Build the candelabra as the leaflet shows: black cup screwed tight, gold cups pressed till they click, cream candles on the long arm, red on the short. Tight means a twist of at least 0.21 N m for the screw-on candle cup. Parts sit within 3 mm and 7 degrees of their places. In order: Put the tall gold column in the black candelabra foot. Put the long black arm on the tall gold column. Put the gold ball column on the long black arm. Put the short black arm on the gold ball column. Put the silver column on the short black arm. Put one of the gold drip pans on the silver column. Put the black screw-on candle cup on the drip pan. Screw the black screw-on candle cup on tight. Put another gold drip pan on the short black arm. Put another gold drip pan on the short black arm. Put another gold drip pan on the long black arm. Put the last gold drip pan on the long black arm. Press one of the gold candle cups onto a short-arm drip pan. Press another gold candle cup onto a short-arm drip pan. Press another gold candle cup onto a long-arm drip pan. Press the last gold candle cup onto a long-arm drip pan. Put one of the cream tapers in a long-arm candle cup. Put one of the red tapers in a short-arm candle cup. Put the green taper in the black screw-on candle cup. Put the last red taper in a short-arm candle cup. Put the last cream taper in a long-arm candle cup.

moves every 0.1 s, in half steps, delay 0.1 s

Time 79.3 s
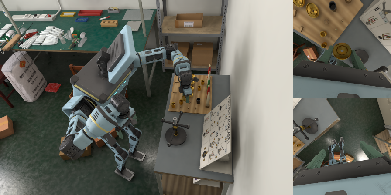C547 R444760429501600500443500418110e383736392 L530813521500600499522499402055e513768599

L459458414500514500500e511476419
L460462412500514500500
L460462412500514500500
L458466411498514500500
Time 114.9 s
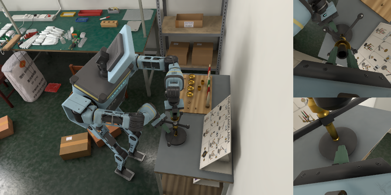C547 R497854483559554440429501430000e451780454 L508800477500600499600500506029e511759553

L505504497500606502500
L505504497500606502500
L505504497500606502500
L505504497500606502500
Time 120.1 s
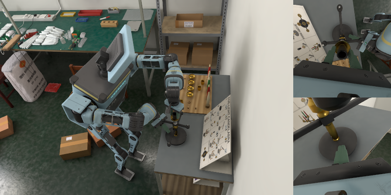C547 R497854483560554440429501430000e451779454 L508800476501600499421501561041e511755553

hold
L505504497500500500475
hold
L504502499
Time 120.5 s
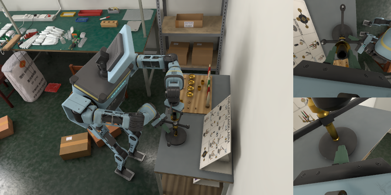C547 R497854483560554440429501430000e451779454 L508800476500600499418501557030e511755553

hold
L506502499500508500500
L506502499500544500500
L506502499500582500500
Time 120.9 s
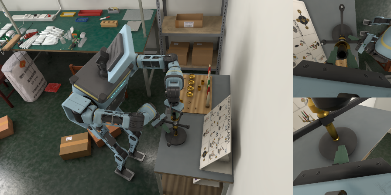C547 R497854483559554440429501430000e451779454 L508800476500600499422501562029e511755553

L506502497500600500500
L506502497500606500500
L506502497500606500500
L506502497500606500500
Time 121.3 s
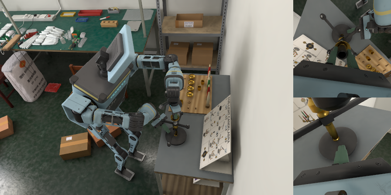C547 R497854483560554440429501430000e451779454 L508800476500600499485501599029e511757553

L506502497500606500500
L506502497500604500500
L506502497500606500500
L507502495500606500500
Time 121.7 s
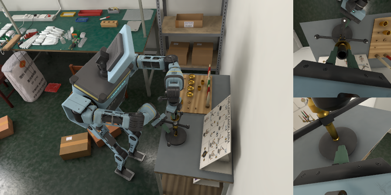C547 R497854483559554440429501430000e451779454 L508800477500600499559501581029e511758553

L507502495500606500500
L507502495500606500500
L507502495500604500500
L505502495500606500500
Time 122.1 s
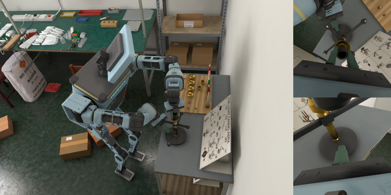C547 R497854483559554440429501430000e451779454 L508800477500600499599500516029e511759553

L505502495500606500500
L505502495500606500500
L505502495500606500500
L505502495500606502500
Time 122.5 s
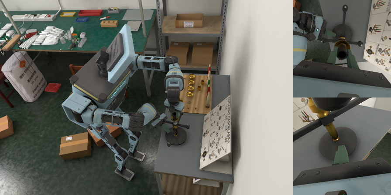C547 R497854483559554440429501430000e451779454 L508800477500600499581499441029e511760553

L505502495500606502500
L503502494500606502500
L503502496500604502500
L503502496500606502500
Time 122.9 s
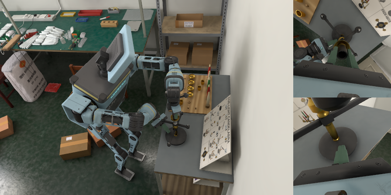C547 R497854483559554440429501430000e451779454 L508800477500600499516499401029e511760553

L503502496500606502500
L503502496500606502500
L503502496500606502500
L505502497500606502500
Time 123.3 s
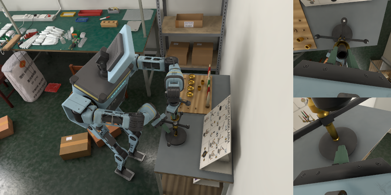C547 R498854483559554440429501430000e451779454 L508800476500600499449499414029e511761552

L504502499500606502500
L504502499500598500500
L504502499500560500500
L504502499500522500500
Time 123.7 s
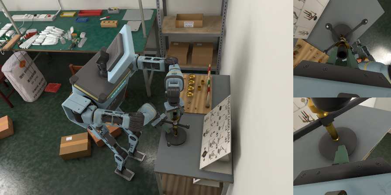C547 R497854483559554440429501430000e451779454 L508800476500600499402500479029e511761552

hold
hold
L504502499500500500512
hold
